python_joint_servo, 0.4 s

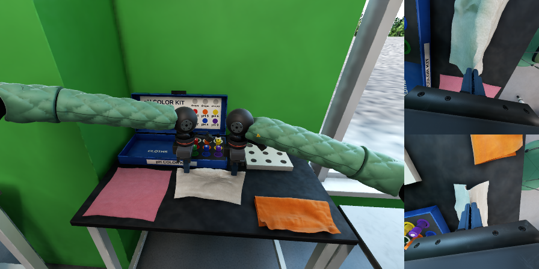R joints 74 36 -74 111 -100 101 -18, 709 -72 911, 0 0 -100, -100 0 0, 2. L joints 104 39 -110 112 95 -75 -19, 709 108 911, 0 0 -100, -100 0 0, 2. Torso joints 603. Base. Camera 154 7 1387, 86 7 -50, 8 -100 0
right.servo_j([1.294, 0.625, -1.284, 1.940, -1.751, 1.756, -0.308])
right.gripper.move(0.002)
left.servo_j([1.812, 0.676, -1.919, 1.958, 1.665, -1.317, -0.327])
left.gripper.move(0.002)
torso.move(0.603)
base.move(0.000, 0.000, 0.000)

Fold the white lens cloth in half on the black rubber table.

right.servo_j([1.358, 0.626, -1.311, 1.924, -1.700, 1.748, -0.310])
right.gripper.move(0.004)
left.servo_j([1.835, 0.676, -1.898, 1.942, 1.699, -1.346, -0.346])
left.gripper.move(0.004)
